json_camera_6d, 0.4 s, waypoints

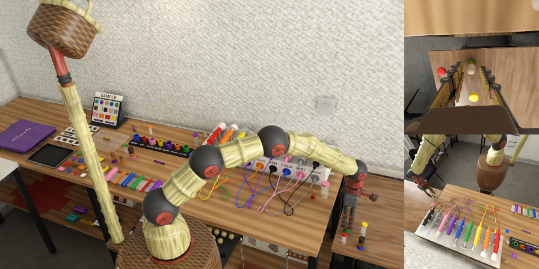R 614 362 1663, 10 82 57, 45 -55 71, 37. Base. Camera 1319, -11 -82 -57
{"arm": {"position": [0.614, 0.362, 1.663], "rotation": [-0.887, -0.182, 0.425, 0.450, -0.547, 0.706], "gripper": 0.037}, "base": [0.000, 0.000, 0.000]}

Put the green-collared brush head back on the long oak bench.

{"arm": {"position": [0.616, 0.389, 1.682], "rotation": [-0.887, -0.179, 0.427, 0.450, -0.549, 0.705], "gripper": 0.037}, "base": [0.000, 0.000, 0.000]}
